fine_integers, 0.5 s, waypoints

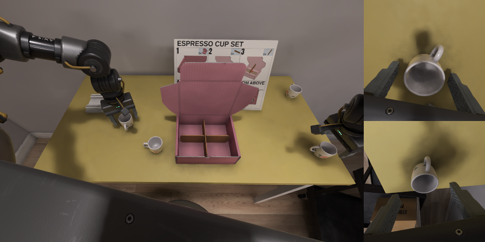R 471 -446 104, 14 -35 -93, 93 38 0, 80. L 448 339 43, 0 0 -100, -61 79 1, 79. Base. Camera 121 16 583, 56 13 -82, 22 -98 0
47125,-44606,10439,15629,23280,-3042,7981,44761,33931,4320,10101,-29722,-93,7949,0,0,0

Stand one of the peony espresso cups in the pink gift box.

47117,-44600,10441,15629,23281,-3045,7981,44752,33924,4254,10112,-29742,-69,4949,-7,0,-1
